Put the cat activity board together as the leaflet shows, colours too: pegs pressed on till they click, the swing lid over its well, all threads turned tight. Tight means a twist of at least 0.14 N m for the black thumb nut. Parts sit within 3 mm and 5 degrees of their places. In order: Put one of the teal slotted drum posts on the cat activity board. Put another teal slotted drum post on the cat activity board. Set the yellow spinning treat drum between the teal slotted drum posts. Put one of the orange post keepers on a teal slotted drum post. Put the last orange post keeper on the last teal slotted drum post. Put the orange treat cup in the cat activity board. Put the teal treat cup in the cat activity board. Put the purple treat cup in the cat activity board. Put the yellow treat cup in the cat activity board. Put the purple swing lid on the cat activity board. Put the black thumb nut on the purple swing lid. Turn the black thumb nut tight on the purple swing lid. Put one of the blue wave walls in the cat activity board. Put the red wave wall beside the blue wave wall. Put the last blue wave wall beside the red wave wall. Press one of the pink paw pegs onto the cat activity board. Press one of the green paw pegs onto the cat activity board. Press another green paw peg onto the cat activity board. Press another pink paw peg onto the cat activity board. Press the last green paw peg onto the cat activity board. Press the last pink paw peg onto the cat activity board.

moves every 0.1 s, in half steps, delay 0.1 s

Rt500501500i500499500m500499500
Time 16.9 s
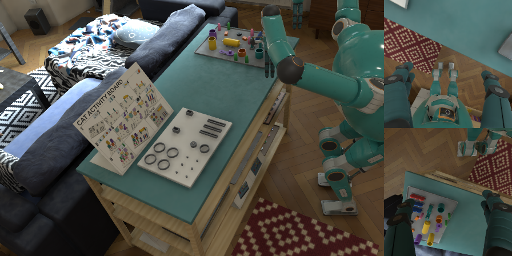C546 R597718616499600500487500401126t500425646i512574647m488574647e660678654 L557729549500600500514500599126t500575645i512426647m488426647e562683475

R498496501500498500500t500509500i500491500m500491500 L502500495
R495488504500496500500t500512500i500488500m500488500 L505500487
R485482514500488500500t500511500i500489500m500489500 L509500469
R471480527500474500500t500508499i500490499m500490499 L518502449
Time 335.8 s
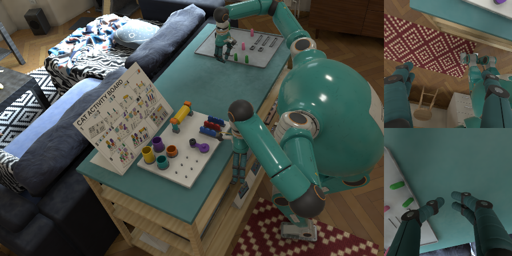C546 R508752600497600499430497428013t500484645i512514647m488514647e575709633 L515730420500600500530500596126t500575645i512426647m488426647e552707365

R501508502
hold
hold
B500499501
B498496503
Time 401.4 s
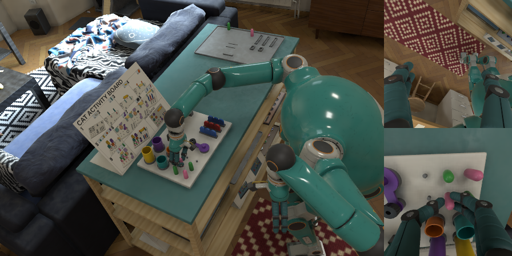C546 R454770458494600494450492414011t500485644i512512645m488515646e496722524 L535730376500600500504500600126t500575645i512426647m488426647e585708333

R501482502i500509502m500503501
R500464500i500504501
R500450500
R504440509i500499500
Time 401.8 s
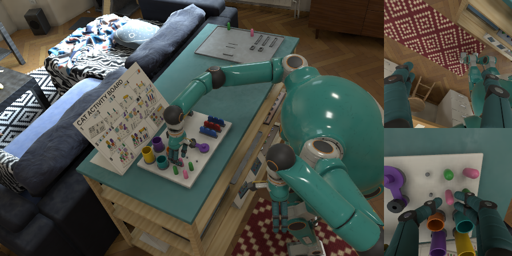C546 R454765458494600494450492414022t500480645i512520647m488519647e496721524 L535730376500600500504500600126t500575645i512426647m488426647e585708333

R507440523
R514446547
R521456570
R525468592501502497500e510476595
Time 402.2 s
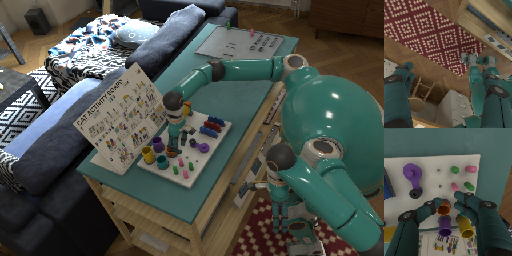C546 R456753465494600495450492414022t500480645i512519647m488519647e497715528 L535730376500600500504500600126t500575645i512426647m488426647e585708333

R530478608e522468609
R533488615
R534494617501502497500
R533502618
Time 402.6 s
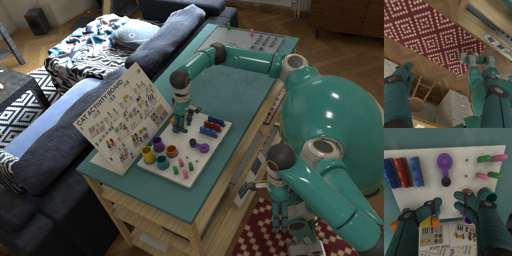C546 R463749488494600495449493414022t500480645i512519647m488519647e501710551 L535730376500600500504500600126t500575645i512426647m488426647e585708333

R533500615
R533500615504500498500e558498596
R533500615503502496500e562494588
R533502615e570496584
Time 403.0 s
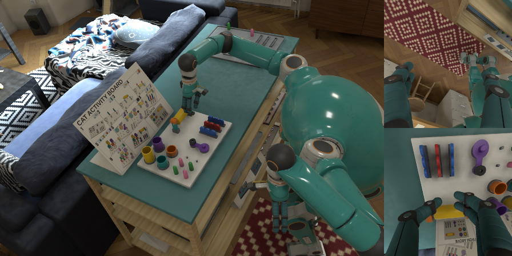C546 R470749513495600496448494415022t500480645i512519647m488519647e511712573 L535730376500600500504500600126t500575645i512426647m488426647e585707333

R533502615
R533500615
R533500615503502496500
R532500607
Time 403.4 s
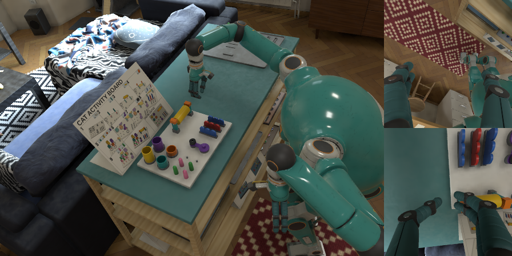C546 R477749538496600496447495415022t500480645i512519647m488519647e528711590 L535730376500600500504500600126t500575645i512426647m488426647e585707333

R529504597
R523512580
R518520560
R509522533
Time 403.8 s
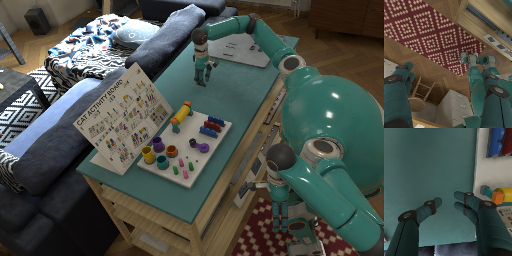C546 R483751558497600497447496415022t500480645i512519647m488519647e544709600 L535730376500600500504500600126t500575645i512426647m488426647e585707333

R503518514
R500512504
hold
hold
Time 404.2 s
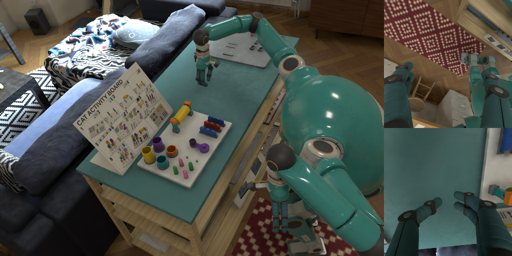C546 R484754561497600498447496415022t500480645i512519647m488519647e548709602 L535730376500600500504500600126t500575645i512426647m488426647e585707333

hold
B500499500
B499495501
B497490501
B495485502
B493480503
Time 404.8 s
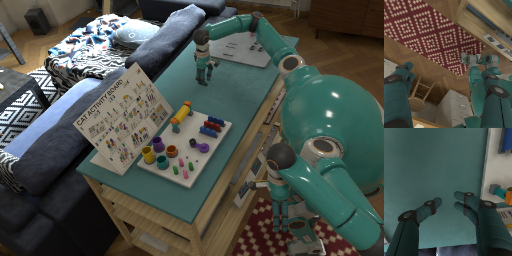C546 R484754563497600498447496415022t500480645i512519647m488519647e549709605 L536730379500600500504500600126t500575645i512426647m488426647e586707337

B492476504
B492472504
B491468504
B490466505
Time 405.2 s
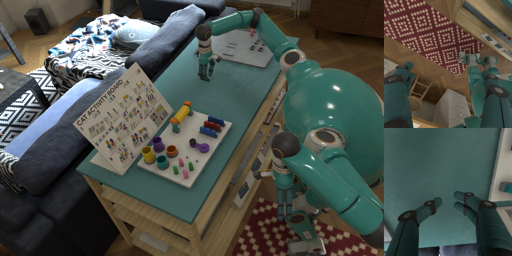C546 R487754571497600498448496415022t500480645i512519647m488519647e550709613 L541730387500600500503500600126t500575645i512426647m488426647e591707345

B489464505
B488463505
B488463505
B489464506
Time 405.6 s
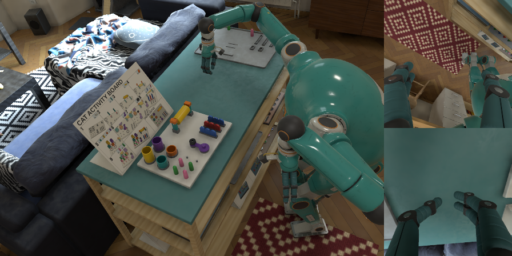C546 R491754585497600498449496414022t500480645i512519647m488519647e554709627 L547730402500600500501500600126t500575645i512426647m488426647e598707360

B489465506
B490466505
B491469504
B492472504
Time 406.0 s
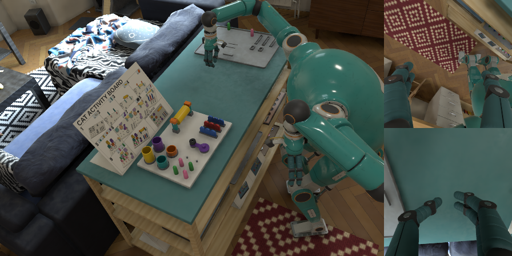C546 R494754598497600497451496413022t500480645i512519647m488519647e556709642 L554730416500600500500500600126t500575645i512426647m488426647e605707375

B492476503
B494481503
B495486502
B497491501
